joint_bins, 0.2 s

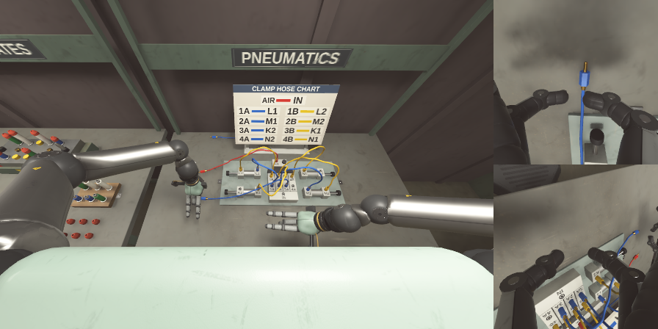R joints 64 74 -119 135 -23 -18 42, 265 -156 148, 7 54 -84, 13 83 54, 29, tips 0 -24 144, 23 102 129, 0 23 147, -23 101 131. L joints 61 42 -96 96 -70 -21 -45, 425 227 62, -8 2 -100, 99 -11 -8, 16, tips 0 17 129, 23 -101 131, 0 -16 131, -23 -103 129. Torso joints 925. Base. Head 0 57. Camera 125 -1 818, 54 0 -84, 0 -100 0

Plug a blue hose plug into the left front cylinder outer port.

124 132 131 126 131 149 169 60 128 128 128 128 128 128 128 128 128 128 128 128 128 128 128 127 128 128 128 31 128 128 128 128 128 128 128 128 128 128 128 128 128 128 128 128 128 128
